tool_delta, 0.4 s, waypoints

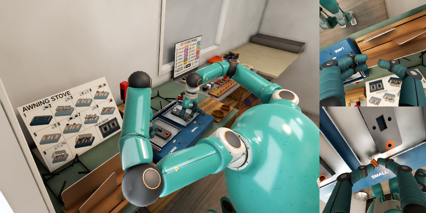R 177 656 874, 0 100 1, 88 0 48, 47, tips 0 -4 139, 12 18 147, -12 102 130. L -47 528 572, 0 100 0, -90 0 -43, 20, tips 0 19 129, 12 -18 131, -12 -18 131. Base. Camera 752, 3 55 83, 100 -5 0

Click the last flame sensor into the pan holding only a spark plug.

R502499485500499502485t500502499i500495499m500501499 L500500500500500500501t500500500i500500500m500500500 B500500500
